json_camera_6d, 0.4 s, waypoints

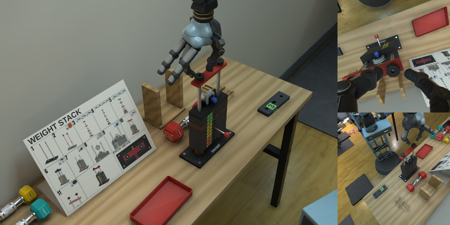R 102 -140 1345, 1 76 65, -88 31 -35, 41, tips 0 -33 176, 30 125 157, 0 32 178, -30 125 157. Camera 1186, -4 -75 -66
{"arm": {"position": [0.102, -0.140, 1.345], "rotation": [0.466, 0.570, -0.677, -0.885, 0.309, -0.349], "gripper": 0.041, "thumb": [0.000, -0.033, 0.176], "index": [0.030, 0.125, 0.157], "middle": [0.000, 0.032, 0.178], "ring": [-0.030, 0.125, 0.157]}}

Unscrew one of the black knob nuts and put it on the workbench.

{"arm": {"position": [0.098, -0.141, 1.348], "rotation": [0.466, 0.569, -0.677, -0.885, 0.306, -0.352], "gripper": 0.042, "thumb": [0.000, -0.034, 0.176], "index": [0.030, 0.125, 0.158], "middle": [0.000, 0.032, 0.178], "ring": [-0.030, 0.125, 0.156]}}
